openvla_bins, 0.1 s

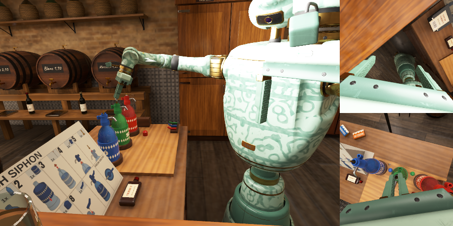R -270 -87 992, -37 92 13, -41 -28 87, 11. L 195 20 296, 3 95 32, -56 -25 79, 110. Base. Camera 531, -4 -94 -33

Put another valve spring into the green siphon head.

128 132 129 128 128 128 14 128 128 128 128 128 128 255 128 128 128
